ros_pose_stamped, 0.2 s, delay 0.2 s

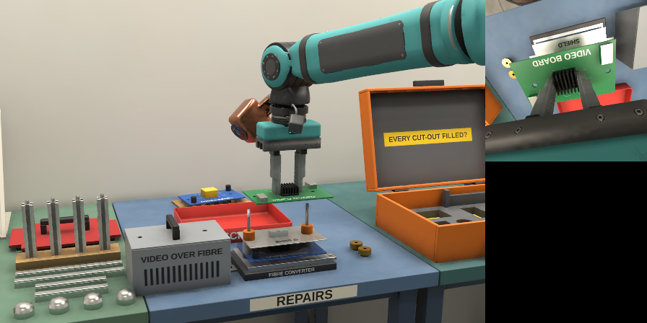R 584 92 151, 0 0 -100, 17 99 0, 33. Camera -357 670 454, 87 -45 -23, -46 -89 0
pose: {position: {x: 0.5837, y: 0.0919, z: 0.1512}, orientation: {x: 0.085, y: 0.996, z: 0.002, w: 0.001}}
gripper: {position: 0.0333}

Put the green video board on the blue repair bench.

pose: {position: {x: 0.6210, y: -0.0005, z: 0.1438}, orientation: {x: 0.085, y: 0.996, z: 0.000, w: 0.001}}
gripper: {position: 0.0000}
